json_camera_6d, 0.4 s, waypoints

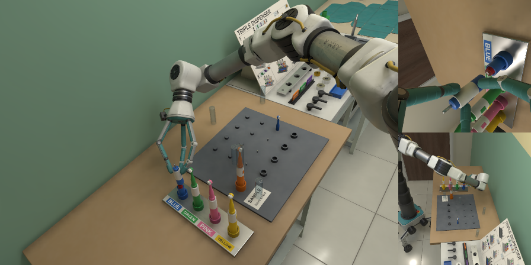R -66 109 839, -7 98 -18, 94 12 31, 29, tips 0 -14 199, 24 14 200, -18 12 199. Base. Camera 1610, -11 -73 -67
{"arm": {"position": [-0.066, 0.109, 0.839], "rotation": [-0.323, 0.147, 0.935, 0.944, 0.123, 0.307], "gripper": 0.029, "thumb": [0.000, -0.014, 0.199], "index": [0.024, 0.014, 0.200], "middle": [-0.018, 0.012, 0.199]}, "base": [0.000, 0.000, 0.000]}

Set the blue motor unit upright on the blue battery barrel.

{"arm": {"position": [-0.065, 0.115, 0.844], "rotation": [-0.354, 0.121, 0.927, 0.931, 0.144, 0.336], "gripper": 0.015, "thumb": [0.000, -0.010, 0.198], "index": [0.024, 0.014, 0.200], "middle": [-0.014, 0.008, 0.198]}, "base": [0.000, 0.000, 0.000]}
